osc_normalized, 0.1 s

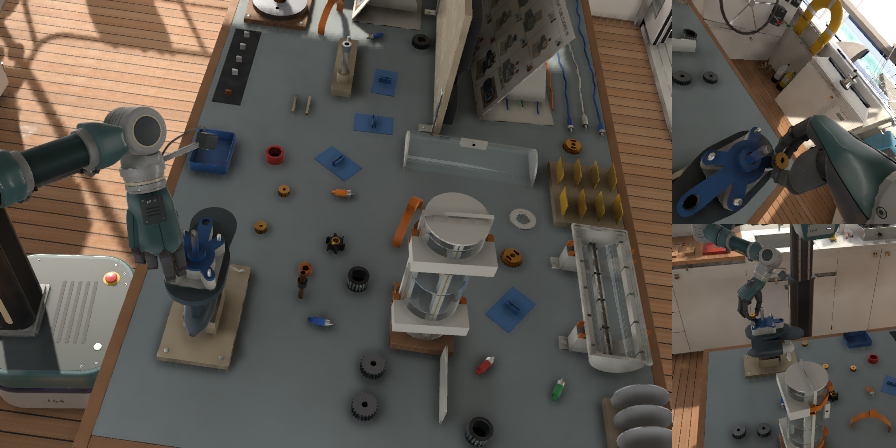R 433 -397 237, -1 -1 -100, 31 -95 1, 18, tips 14 30 125, 24 63 125, 6 63 125, -9 40 60, -21 40 54. Camera 596 -1042 1163, 9 62 -78, 100 -3 9

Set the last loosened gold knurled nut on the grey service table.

[-0.004, 0.002, 0.002, 0.000, 0.000, 0.000, 0.94, 0.000, 0.000, 0.000, 0.000, 0.000, 0.000, 0.000, 0.000, 0.000, 0.001, 0.005, -0.011, -0.001, 0.007, -0.013]
